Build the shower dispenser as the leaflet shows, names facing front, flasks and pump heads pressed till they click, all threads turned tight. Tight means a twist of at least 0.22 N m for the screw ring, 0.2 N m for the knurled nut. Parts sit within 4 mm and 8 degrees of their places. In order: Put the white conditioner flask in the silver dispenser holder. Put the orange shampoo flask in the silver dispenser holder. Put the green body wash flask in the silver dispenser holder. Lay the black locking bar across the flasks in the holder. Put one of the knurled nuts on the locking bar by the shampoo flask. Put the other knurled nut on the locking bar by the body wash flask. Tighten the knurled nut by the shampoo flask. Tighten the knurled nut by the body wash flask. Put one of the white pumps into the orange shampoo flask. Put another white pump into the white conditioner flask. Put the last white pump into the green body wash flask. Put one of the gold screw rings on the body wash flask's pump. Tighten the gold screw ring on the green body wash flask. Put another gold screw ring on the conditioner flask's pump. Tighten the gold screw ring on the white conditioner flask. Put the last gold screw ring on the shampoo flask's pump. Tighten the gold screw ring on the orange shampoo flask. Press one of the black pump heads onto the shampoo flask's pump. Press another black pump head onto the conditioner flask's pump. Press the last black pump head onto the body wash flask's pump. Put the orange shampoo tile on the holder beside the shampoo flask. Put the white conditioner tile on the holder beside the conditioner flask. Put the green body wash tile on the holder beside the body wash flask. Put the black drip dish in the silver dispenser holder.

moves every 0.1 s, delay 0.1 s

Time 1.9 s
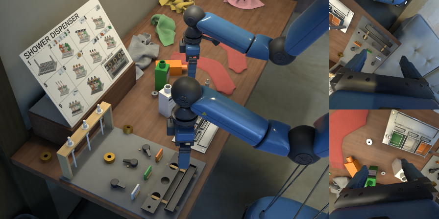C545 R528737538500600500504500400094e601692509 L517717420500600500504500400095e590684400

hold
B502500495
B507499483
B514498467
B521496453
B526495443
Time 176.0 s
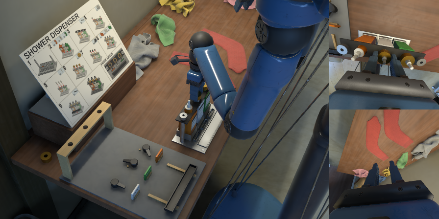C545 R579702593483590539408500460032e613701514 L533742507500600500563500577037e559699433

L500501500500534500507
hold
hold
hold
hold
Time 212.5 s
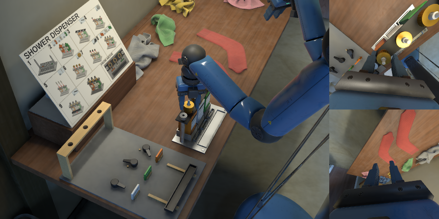C545 R606702579483590539409500459032e642701501 L525742492500600502599500515045e574695429

L500499500499474500500
L500500499500481500500
hold
L500500500
L500499501500500500460
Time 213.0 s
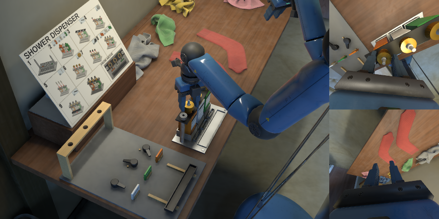C545 R606702579482590539409500459032e642701501 L525742492500600500591500540045e574694429

L501499500500500500460
L501500500500500500460
hold
L500500500500500500460
hold
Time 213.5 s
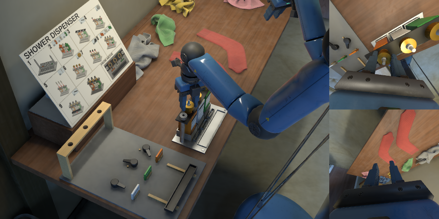C545 R606702579483590539409500459032e642701501 L525742492500600500591500541038e574694429

hold
hold
L501501500
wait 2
L501501500500525500500
L501501500500550500500
L501501500500558500500
L501501500500559500500
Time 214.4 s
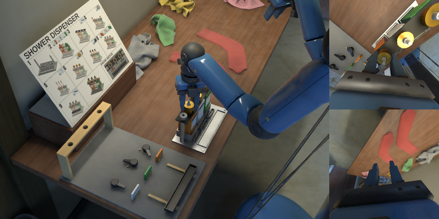C545 R606702579483590539409500459032e642701501 L525742492500600500600500494037e574694429

L501501500500559499500
L501501500500559499500
L501501500500559500500
L501501500500558499500
L501501500500558499500
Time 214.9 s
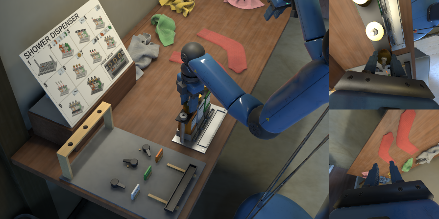C545 R606702579483590539409500459032e642701501 L525742492500600500538500407037e574694429

L501501500500558500500
L501501500500558500500
L501501500500558499500
L501501500500558499500
L501501500500558500500
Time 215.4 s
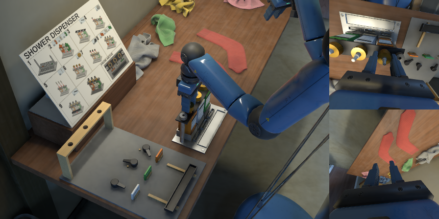C545 R606702579483590539409500459032e642701501 L525743492500600500434500425037e574694429

L501501500500559500500
L501501500500558499500
L501501500500558499500
L501501500500558500500
L501501500500558500500
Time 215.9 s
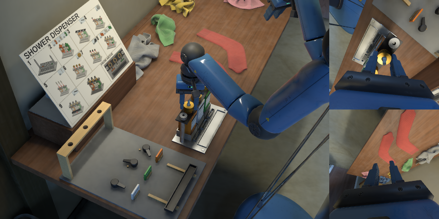C545 R606702579483590539409500459032e642701501 L525743492500600500404500526037e574694429

L501501500500559499500
L501501500500558499500
L501501500500558500500
L501501500500558500500
L501501500500558499500
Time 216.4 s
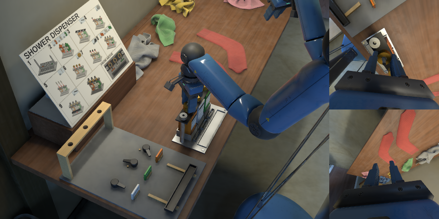C545 R606702579483590539409500459032e642701501 L525743492500600500481500598037e574694429

L501501500500558500500
L501501500500554500510
L501501500500533500507
L501501500500512500500
hold
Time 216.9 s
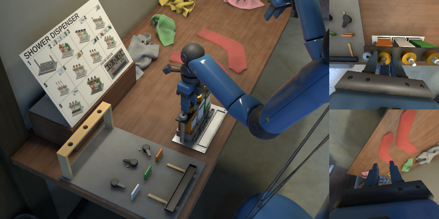C545 R606702579483590539409500459032e642701501 L526743492500600501562500579044e574695429

hold
hold
hold
hold
L499497499
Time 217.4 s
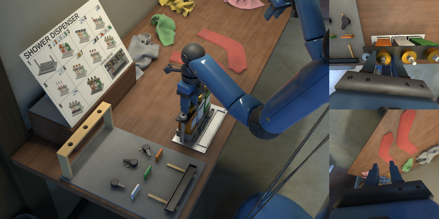C545 R606702579483590539409500459032e642701501 L526743492500600500562500578044e574695429

L499495499500496500500
L499495499500475500500
L499497499499453500500
L500499500499444500500
L501500500500442500500
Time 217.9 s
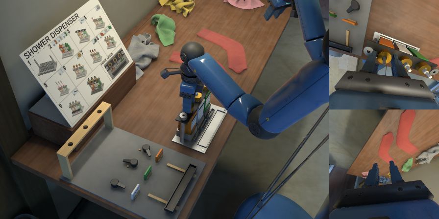C545 R606702579482590539409500459032e642701501 L525742492500600500507500600044e574694429

L500500500500442500500
L500500500500442500500
L500500500500442500500
L500500500499442500500
L500500500499442500500
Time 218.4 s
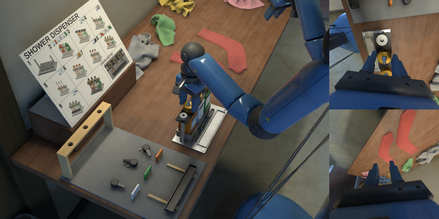C545 R606702579483590539409500459032e642701501 L525742492500600500414500550044e574694429

L500500500500442500500
L501500500500442500500
L500500500500442500500
L500500500500442500500
L500500500500442500500
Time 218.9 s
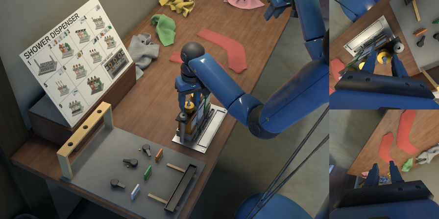C545 R606702579483590539409500459032e642701501 L525742492500600500417500445044e574694429

L500500500500442500500
L500500500500442500500
L500499500500442500500
L500499500500442500500
L500500500500442500500
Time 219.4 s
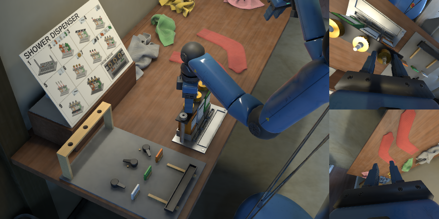C545 R606702579483590539409500459032e642701501 L525742492500600500513500401044e574694429

L500500500500442500500
L501500500500442500500
L501500499500442500500
L500500499500442500500
L500500500500442500500
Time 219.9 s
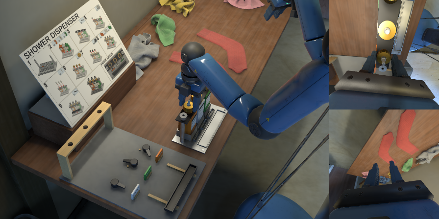C545 R606702579483590539409500459032e642701501 L525742492500600500595500468044e574694429

L500500500500442500500
L500500500500447500460
L500499500500467500460
L500499500500488500460
L500500500500498500460
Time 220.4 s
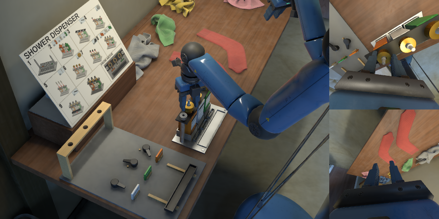C545 R606702579483590539409500459032e642701501 L525742492500600500591500541038e574694429

hold
hold
L501500500500525500500
L501500500500550500500
L501500500500558500500
L501500500500558500500
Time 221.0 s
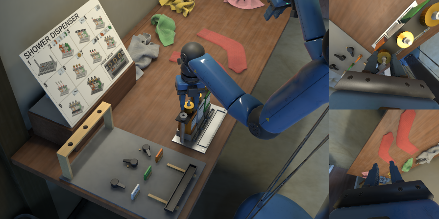C545 R606702579483590539409500459032e642701501 L525742492500600500600500493037e574694429

L501500500500558500500
L501500500500558500500
L501500500500558500500
L501500500500558500500
L501500500500558500500
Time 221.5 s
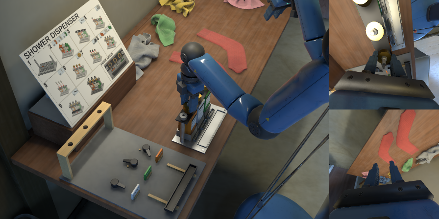C545 R606702579483590539409500459032e642701501 L525742492500600500538500408037e574694429

L501500500500558499500
L501500500500558499500
L501500500500558500500
L501500500500558500500
L501500500500559499500
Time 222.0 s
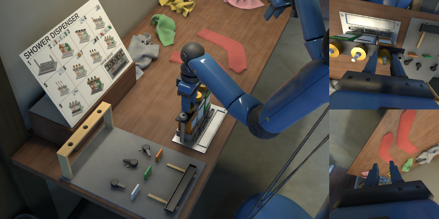C545 R606702579483590539409500459032e642701501 L525742492500600500434500425037e574694429

L501500500500558499500
L501500500500558500500
L501500500500558499500
L501500500500558499500
L501500500500558499500
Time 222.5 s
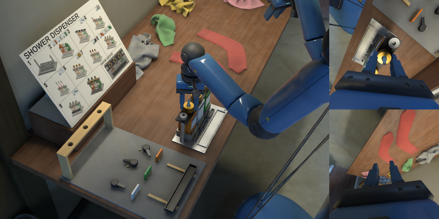C545 R606702579483590539409500459032e642701501 L525743492500600500403500526037e574694429

L501500500500558499500
L501500500500558499500
L501500500500559499500
L501500500500559499500
L500500500500558499500
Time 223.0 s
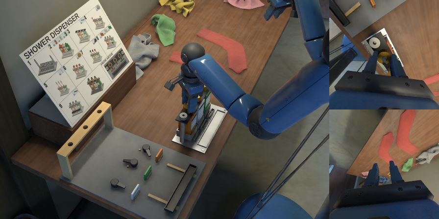C545 R606702579483590539409500459032e642701501 L525743492500600500482500598037e574694429

L500500500500558500500
L500500500500554500510
L500500500500533500507
L501500500500511500500
hold
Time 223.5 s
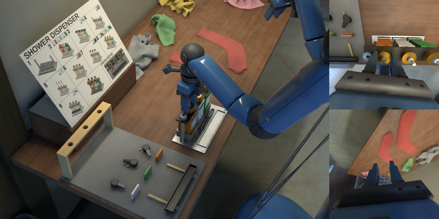C545 R606702579483590539409500459032e642701501 L525743492500600500562500579037e574694429

hold
hold
hold
hold
hold
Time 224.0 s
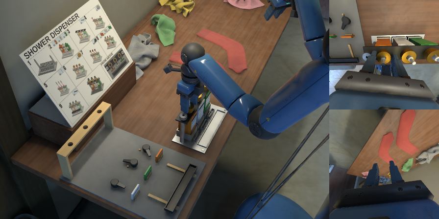C545 R606702579483590539409500459032e642701501 L526743492500600500562500579044e574694429

L499497499
L499496499500496500500
L499496499500476500500
L500498500499455500500
L500500500499446500500
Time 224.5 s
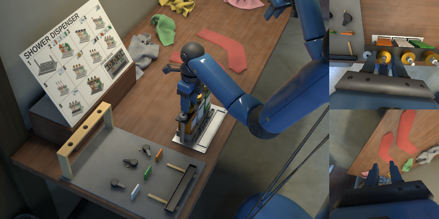C545 R606702579482590539409500459032e642701501 L525742492500600500540499592044e574694429

L500500500500445500500
L500500500500444500500
L500500500499444500500
L500500500499444500500
L501500500500444500500
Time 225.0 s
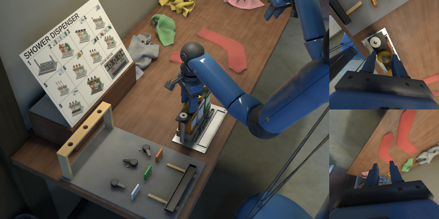C545 R606702579483590539409500459032e642701501 L525742492500600500439500579044e574694430

L501500500500445500500
L500499500500444500500
L500499500500444500500
L500500500499444500500
L500500500499444500500
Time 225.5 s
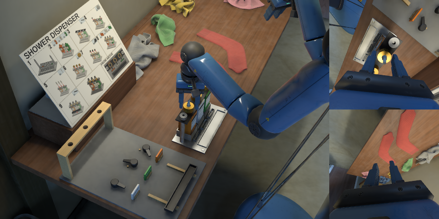C545 R606702579483590539409500459032e642701501 L525742492500600500401500484044e574694429

L500500500500444500500
L500500500500444500500
L500500499500444500500
L500500499500445500500
L500500500500444500500
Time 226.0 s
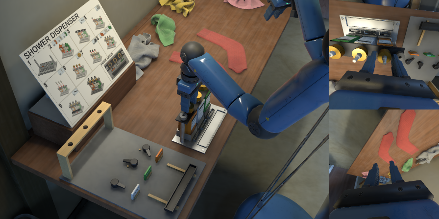C545 R606702579483590539409500459032e642701501 L525742492500600500467500406044e574694429

L500500500500444500500
L500500500500444500500
L500500500500444500500
L500499500500444500500
L500499500499444500500
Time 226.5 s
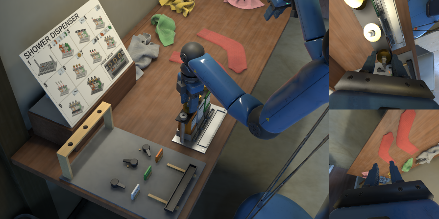C545 R606702579483590539409500459032e642701501 L525742492500600500567500426044e574694429

L501500500499444500500
L501500500500445500500
L500500500500448500460
L500500500500467500460
L500500500500489500460
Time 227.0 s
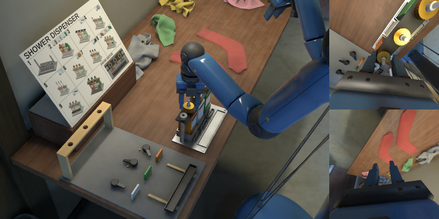C545 R606702579483590539409500459032e642701501 L525742492501600500599499517044e574694429

hold
L501500500500501500490
L501500500500500500490
L501500500500500500490
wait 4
L501500500500523500500
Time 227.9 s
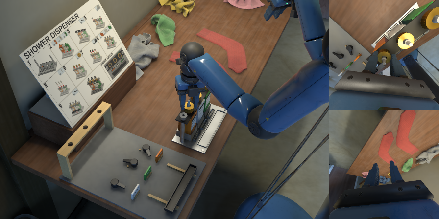C545 R606702579483590539409500459032e642701501 L525742492500600500598500521037e574694429

L501500500500546500500
L501500500500554500500
L501500500500554500500
L501500500501554500500
L501500500501554500500
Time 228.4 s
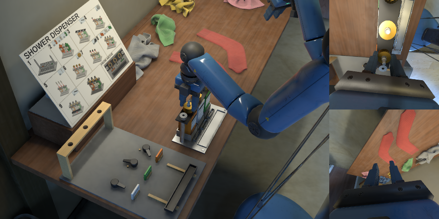C545 R606702579483590539409500459032e642701501 L525742492500600500573500432037e574694429

L501500500500554500500
L501500500500554500500
L501500500501554500500
L501500500501554500500
L501500500501554500500
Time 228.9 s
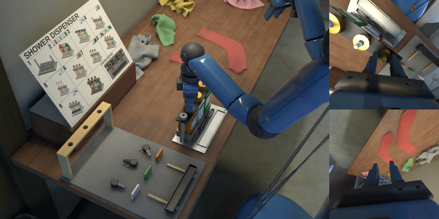C545 R606702579483590539409500459032e642701501 L525742492500600500478500402037e574694429

L501500500501554500500
L501500500500554500500
L501500500500554499500
L501500500500554499500
L501500500501554499500
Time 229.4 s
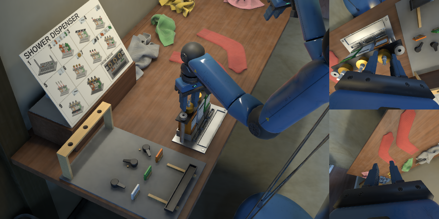C545 R606702579483590539409500459032e642701501 L525742492500600499405500469037e574694429

L501500500501554499500
L501500500500553499500
L501500500500553499500
L501500500500554499500
L501500500500554499500
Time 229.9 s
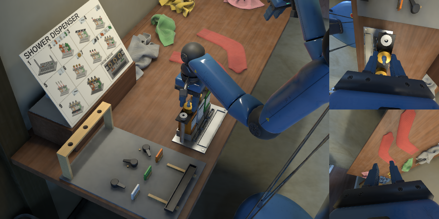C545 R606702579483590539409500459032e642701501 L525743492499600500424500565037e574694429

L501500500500554499500
L501500500500555499500
L500500500500553500500
L500500500500534500500
L500500500500512500500
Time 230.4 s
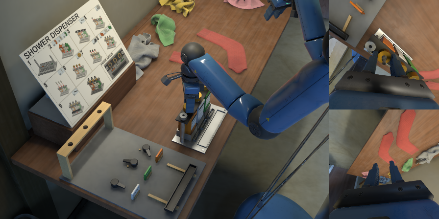C545 R606702579482590539409500459032e642701501 L525743492500600500501500600037e574694429

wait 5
L500501500
hold
hold
L500501500500502500510
L500501500500502500508
hold
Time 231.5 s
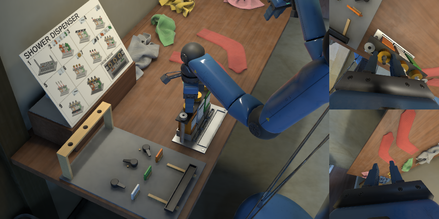C545 R606702579482590539409500459032e642701501 L525743492500600500502500600038e574694429

hold
hold
hold
hold
hold
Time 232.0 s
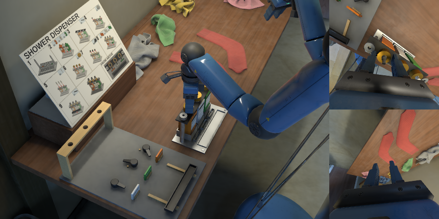C545 R606702579482590539409500459032e642701501 L526743492500600500504500600045e574694429

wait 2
L499489500
L499476500501499500500
L499465500502496501500
L497459498503490502500
L489460491507478503500
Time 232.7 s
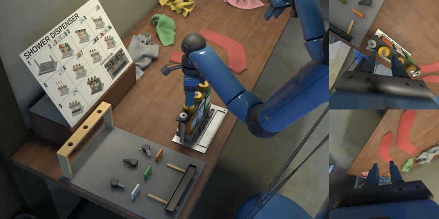C545 R606702579483590539409500459032e642701501 L525728492498600503496497600045e573694430

L480468483511467503500
L473488474507461499500
L469509468501459493500
L467522465497459489500
L467528465495459489500
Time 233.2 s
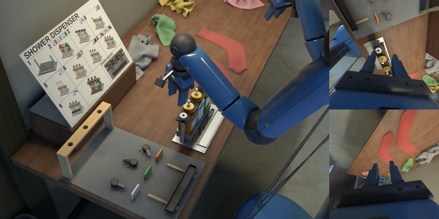C545 R606702579482590539409500459032e642701501 L510725477499600508431493572045e569694424

L467529466498459492500
L467529466501459497500
L467529465502459500500
L467528465502458500500
L465528466502458500500
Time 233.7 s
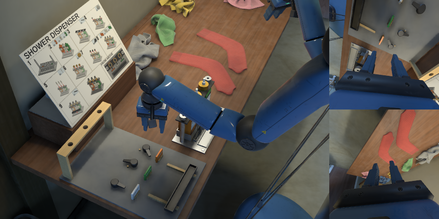C545 R606702579482590539409500459032e642701501 L492742457501599511400501500045e563694417

L464529467502459501500
L465528467502460502500
L467527468501461502500
L470524471501465502500
L474520474501470503500
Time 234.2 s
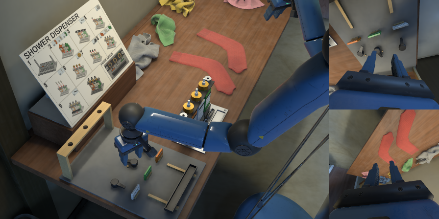C545 R606702579482590539409500459032e642701501 L473757439491599511427501432045e556692412

L479517479501475502500
L483513484500480502500
L488509489500486502500
L492506493500491501500
L496503496
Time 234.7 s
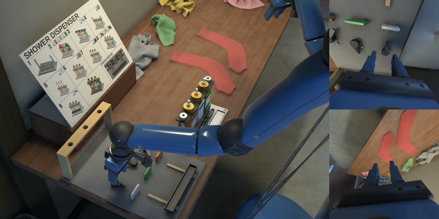C545 R606702579483590539409500459032e642701501 L465764431485599508455500411045e551689411

hold
hold
hold
hold
L498508501
L496516502500500501500
